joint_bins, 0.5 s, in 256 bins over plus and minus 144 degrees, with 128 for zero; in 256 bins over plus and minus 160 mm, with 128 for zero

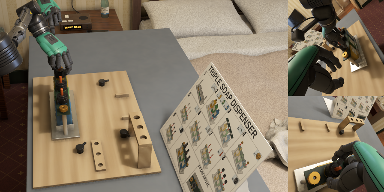R joints 123 -7 -97 77 82 -108 124, 497 102 149, 0 0 -100, 70 -72 0, 39, tips 15 20 124, 24 74 125, 6 74 125, -10 41 63, -22 40 57. L joints 122 83 -95 101 140 -73 -64, 472 282 202, 13 -27 -96, -16 94 -29, 20, tips 15 -29 125, 24 -64 125, 6 -64 126, -10 -40 66, -21 -39 59. Torso joints 172. Base. Camera 483 -1174 902, 20 80 -56, 98 -22 4

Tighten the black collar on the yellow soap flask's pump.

126 145 130 147 120 153 91 104 128 128 128 128 128 128 128 128 128 128 127 129 129 128 129 128 128 128 128 128 128 128 53 128 128 128 128 128 128 128 128 128 128 128 128 128 128 128 128 128 128 128
